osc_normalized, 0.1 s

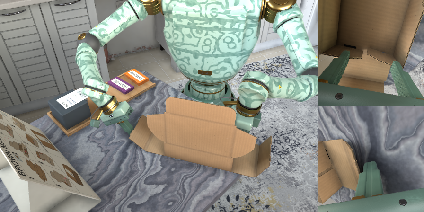R 549 -199 23, 2 53 -85, -4 -85 -53, 0. L 537 159 77, -1 -11 -99, -100 7 1, 72. Base. Camera 1196 124 752, -72 -24 -65, -28 96 -5

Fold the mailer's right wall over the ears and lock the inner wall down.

[0.004, 0.046, 0.032, 0.066, -0.031, -0.024, 1.00, 0.000, 0.000, 0.000, 0.000, 0.000, 0.000, -0.31, 0.000, 0.000, 0.000]
